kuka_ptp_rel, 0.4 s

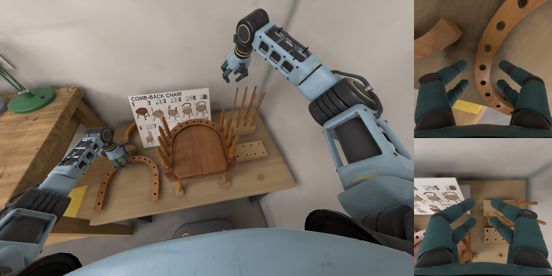R joints 85 29 -68 66 64 -84 122, 678 -199 381, 43 1 -90, 3 -100 0, 24, tips 19 -20 131, 19 20 131, -19 20 131, -19 -20 131. L joints 37 37 -38 56 50 -77 27, 523 386 39, 0 0 -100, -92 -38 0, 50, tips 19 33 131, 19 -33 131, -19 -33 131, -19 33 131. Torso joints 627. Base. Head -8 54. Camera 127 -9 716, 57 -8 -81, -14 -99 0

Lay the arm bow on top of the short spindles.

R: GRIP(24.0)
L: PTP_REL {A1 0.18, A2 -1.00, A3 -0.15, A4 -2.05, A5 -0.35, A6 1.20, A7 -0.72}
L: GRIP(49.6)
